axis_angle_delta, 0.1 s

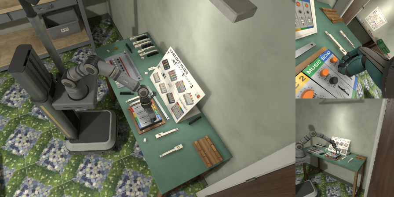R 563 -241 64, 0 0 -100, 38 -92 0, 11, tips 12 26 104, 20 49 106, 5 50 105. Base. Camera 497 -791 1247, 3 51 -86, 100 -5 1

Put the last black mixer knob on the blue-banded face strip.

position: -0.1 -0.1 0.0; gripper: 1.5; thumb: 0.0 -0.2 0.0; index: 0.0 0.3 0.0; middle: 0.0 0.2 0.0
